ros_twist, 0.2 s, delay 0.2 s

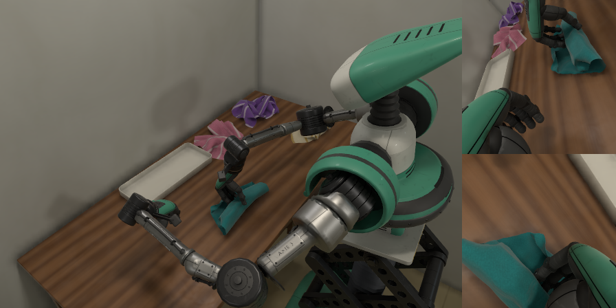R 422 119 825, -45 -10 -89, 87 16 -46, 28, tips 17 17 126, 22 62 127, 2 60 129, -12 54 121, -27 49 109. L 504 352 866, 2 -1 -100, -26 97 -1, 51, tips 14 -14 124, 21 -79 125, 4 -80 126, -13 -80 122, -28 -82 109. Base. Camera -70 814 1708, 46 -63 -62, -83 -56 -4

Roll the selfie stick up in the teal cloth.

right_twist: {linear: {x: -0.003, y: 0.001, z: -0.029}, angular: {x: 0.01, y: 0.02, z: 0.04}}
right_gripper: {position: 0.013}
right_thumb: {thumb_x: 0.000, thumb_y: 0.019, thumb_z: -0.007}
right_index: {index_x: 0.000, index_y: -0.012, index_z: -0.003}
right_middle: {middle_x: 0.000, middle_y: 0.000, middle_z: 0.000}
right_ring: {ring_x: 0.000, ring_y: 0.000, ring_z: 0.000}
right_little: {little_x: 0.000, little_y: 0.000, little_z: 0.000}
left_twist: {linear: {x: 0.000, y: 0.000, z: 0.000}, angular: {x: 0.00, y: 0.00, z: 0.00}}
left_gripper: {position: 0.051}
left_thumb: {thumb_x: 0.000, thumb_y: 0.000, thumb_z: 0.000}
left_index: {index_x: 0.000, index_y: 0.000, index_z: 0.000}
left_middle: {middle_x: 0.000, middle_y: 0.000, middle_z: 0.000}
left_ring: {ring_x: 0.000, ring_y: 0.000, ring_z: 0.000}
left_little: {little_x: 0.000, little_y: 0.000, little_z: 0.000}
cmd_vel: {linear: {x: 0.000, y: 0.000}, angular: {z: 0.00}}
